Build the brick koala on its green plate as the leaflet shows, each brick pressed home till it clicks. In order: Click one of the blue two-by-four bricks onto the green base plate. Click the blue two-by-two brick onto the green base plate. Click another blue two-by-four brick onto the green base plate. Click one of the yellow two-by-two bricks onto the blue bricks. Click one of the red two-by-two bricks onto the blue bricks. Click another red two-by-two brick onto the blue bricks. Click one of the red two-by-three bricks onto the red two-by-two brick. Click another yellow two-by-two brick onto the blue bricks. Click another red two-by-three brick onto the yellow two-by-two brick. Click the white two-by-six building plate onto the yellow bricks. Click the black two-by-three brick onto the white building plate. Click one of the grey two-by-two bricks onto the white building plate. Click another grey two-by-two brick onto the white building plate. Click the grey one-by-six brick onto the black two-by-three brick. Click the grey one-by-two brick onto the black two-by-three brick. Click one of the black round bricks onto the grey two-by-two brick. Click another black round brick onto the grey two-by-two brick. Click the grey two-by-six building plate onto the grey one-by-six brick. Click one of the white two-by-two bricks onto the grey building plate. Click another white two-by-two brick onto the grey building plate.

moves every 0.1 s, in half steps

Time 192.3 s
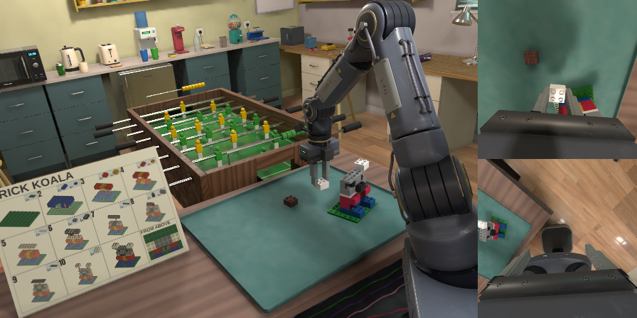C524 R656569467500600500596500472110e644516389 L543639503500600500590500544030e568525454

L503466495500538500500e497486477
L505466495500538502500e497486477
L508466493500538502500e491484474
L508466490500538500500e488484471
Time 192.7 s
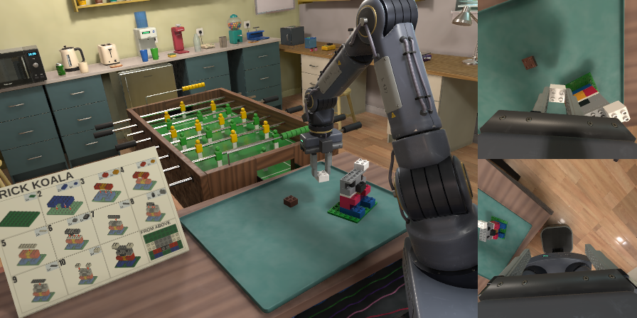C524 R656568466500600500596500472110e644516389 L544632502500600500598500518030e566522448

L509468488500538500500
L511468486500538500500
L514470485500538500500
L514474481500538500500
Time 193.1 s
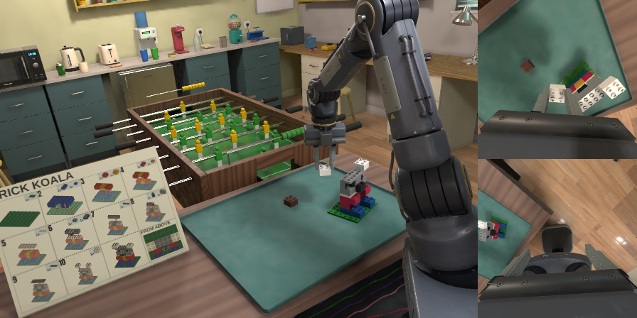C524 R656568466500600500596500472110e644516389 L546626500500600500599500490030e563519441

L519476478500538500500
L519478478500538500500
L520482476500536500500
L522484474498538500500
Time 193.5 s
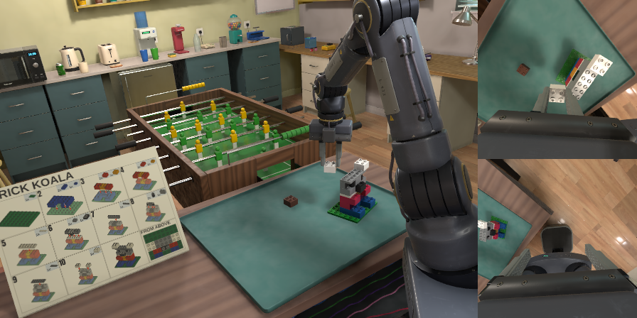C524 R656568466500600500596500472110e644516389 L549622495500600500593500463030e560516434

L522488474498538500500
L522492474500536500500
L525496471500536500500
L525502469500534500500
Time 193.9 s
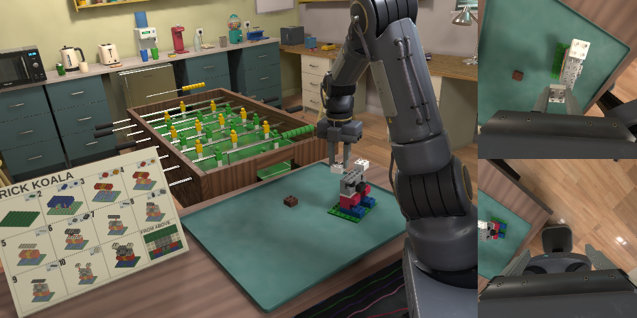C524 R656568466500600500596500472110e644516389 L554621490500600500580500440030e557515428

L524510473500526500500
L522514474500516500500
L514508483
L506502493500502500500
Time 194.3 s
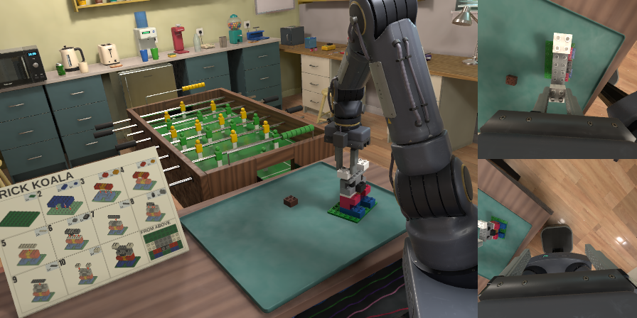C524 R656569467500600500596500472110e644516389 L557624486500600500573500432030e556515426

hold
hold
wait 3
L501506496
L501512496
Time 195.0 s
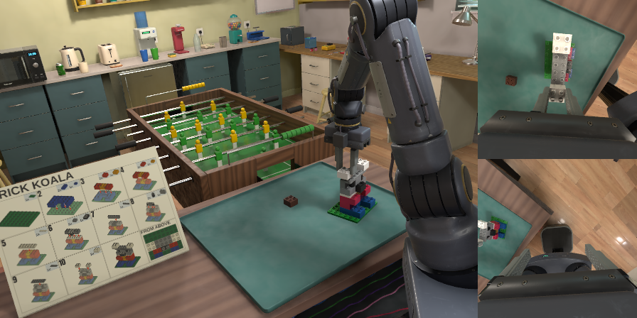C524 R656568466500600500596500472110e644516389 L558624486500600500573500432030e556515426

L501512496
hold
L502502498
L502502498
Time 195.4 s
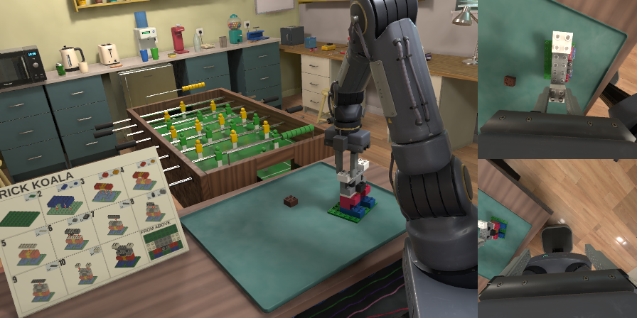C524 R656568466500600500596500472110e644516389 L557626486500600500573500432030e557515428

L503506497
L501510496
L501512496
L501510496
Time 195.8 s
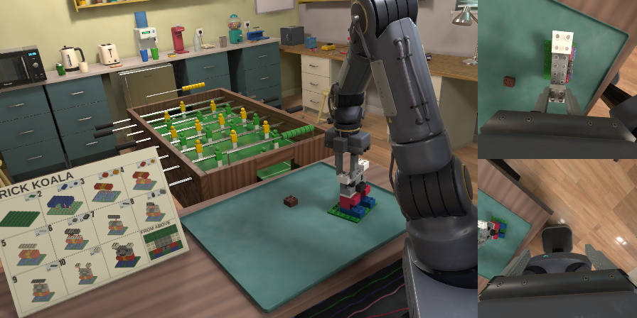C524 R656568466500600500596500472110e644516389 L557627486500600500573500432030e557515429

hold
L500512498500500500500
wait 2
L500504498500500500530
L501500496
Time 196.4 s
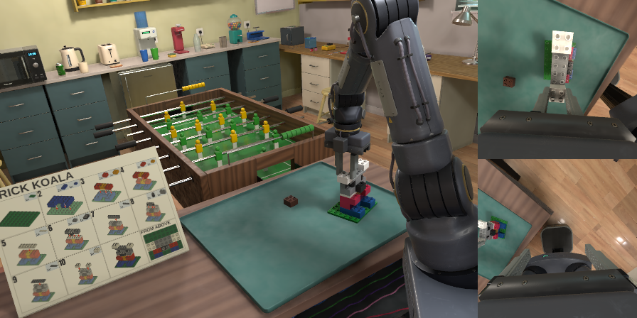C524 R656569466500600500596500472110e644516389 L557627486500600500573500432030e557515429

L501498496
hold
L502498498
hold
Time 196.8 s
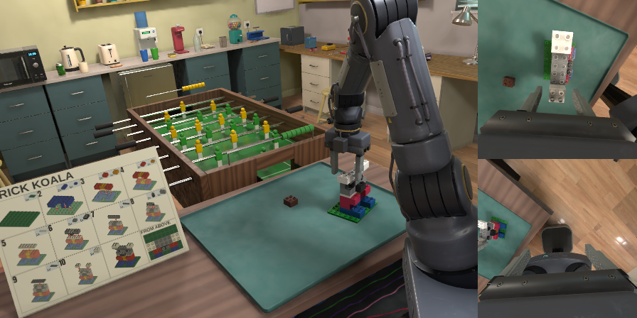C524 R656568466500600500596500472110e644516389 L558627486500600500573500432060e557515428

hold
hold
L501478496500500500540
L501456496500500500540
L502430490502500500540
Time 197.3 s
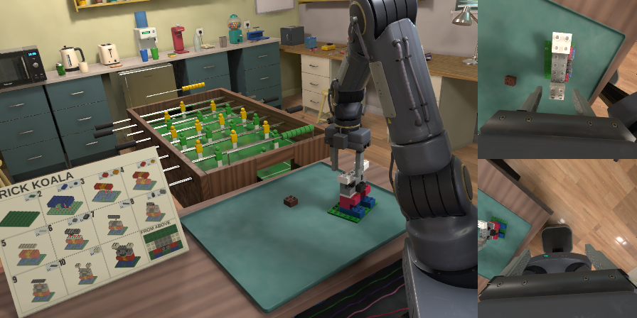C524 R656568467500600500596500472110e644516389 L558623486500600500573500432060e556515425

L504416480500500500540
L509416467500500500540
L511426457500500500535
L511446457
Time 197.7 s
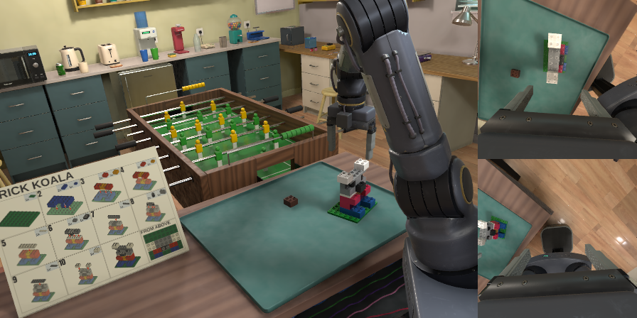C524 R656568466500600500596500472110e644516389 L559607480500600501573500432103e546516410

L509464467
L506482483
hold
hold
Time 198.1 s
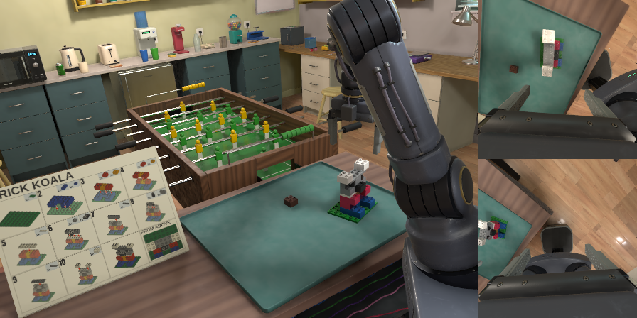C524 R656568466500600500596500472110e644516389 L560602476500600500573500432109e542518404

hold
hold
hold
hold
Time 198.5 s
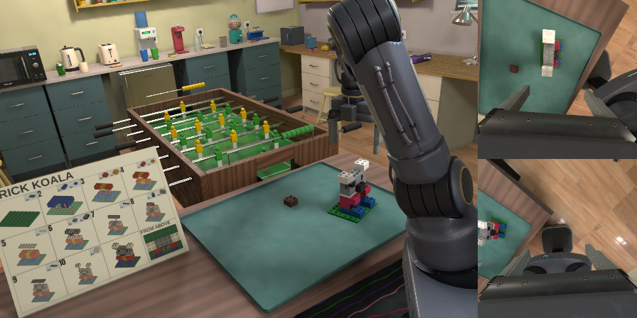C524 R656568466500600500596500472110e644516389 L560602476500600500573500432109e542518404

hold
hold
hold
hold
